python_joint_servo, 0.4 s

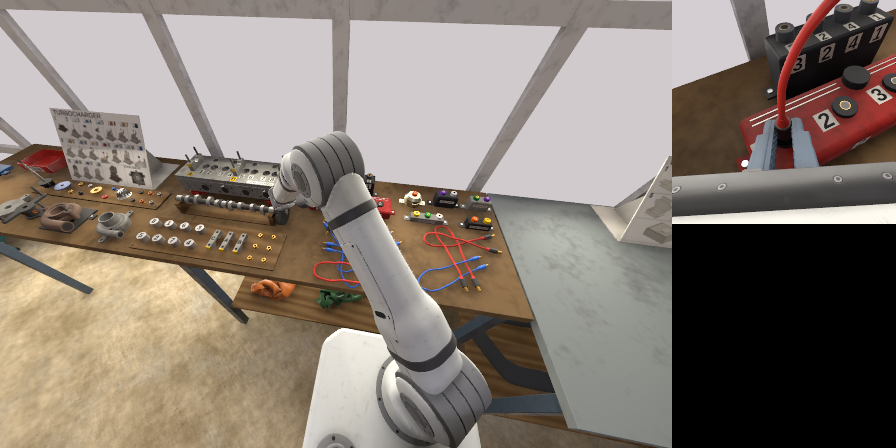R joints -45 48 93 -80 51 130, 641 345 65, 75 -32 -57, -39 -92 1, 15. Torso joints 495. Base. Head 10 50. Camera 0 164 671, 63 11 -77, 17 -98 0
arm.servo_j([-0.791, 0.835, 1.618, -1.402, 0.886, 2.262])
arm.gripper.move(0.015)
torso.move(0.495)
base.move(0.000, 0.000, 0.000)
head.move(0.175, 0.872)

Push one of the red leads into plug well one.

arm.servo_j([-0.797, 0.830, 1.619, -1.402, 0.896, 2.267])
arm.gripper.move(0.027)
head.move(0.173, 0.872)
